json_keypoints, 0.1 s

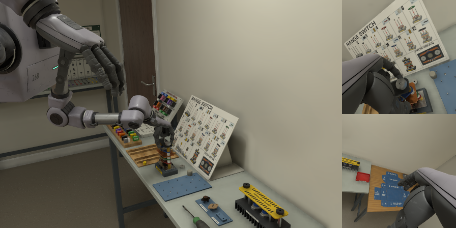R 326 -310 599, 0 0 -100, 100 0 0, 96, tips 15 -12 123, 26 105 124, 5 106 125, -16 106 122, -40 102 103. L 354 410 154, 2 2 -100, -67 -74 -3, 29, tips 15 -18 124, 23 -80 126, 5 -43 74, -11 -40 66, -27 -38 59. Base. Camera 552 -889 752, -12 94 -33, 99 11 -4
{"right": {"points": [325.8, -309.7, 718.9, 267.9, -309.6, 598.9, 383.9, -309.5, 599.0], "thumb": [15.0, -12.0, 123.1], "index": [25.9, 105.4, 124.4], "middle": [5.0, 106.3, 125.3], "ring": [-16.1, 106.2, 121.7], "little": [-39.7, 102.0, 103.2]}, "left": {"points": [352.0, 408.2, 273.9, 337.9, 392.6, 153.2, 370.7, 428.4, 154.5], "thumb": [15.1, -18.1, 124.1], "index": [23.5, -80.1, 126.0], "middle": [5.0, -43.2, 73.7], "ring": [-11.3, -40.3, 66.2], "little": [-27.1, -38.0, 59.2]}, "base": [0.0, 0.0, 0.000]}

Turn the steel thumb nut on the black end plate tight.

{"right": {"points": [325.1, -310.5, 718.7, 267.1, -310.5, 598.7, 383.1, -310.5, 598.7]}, "left": {"points": [349.0, 405.6, 272.3, 339.5, 394.9, 152.0, 362.2, 419.6, 152.7], "thumb": [15.1, -18.9, 124.1], "index": [21.5, -57.6, 121.5], "middle": [5.0, -43.2, 73.8], "ring": [-11.4, -40.3, 66.3], "little": [-27.4, -38.0, 59.3]}, "base": [-0.1, 0.1, 0.000]}
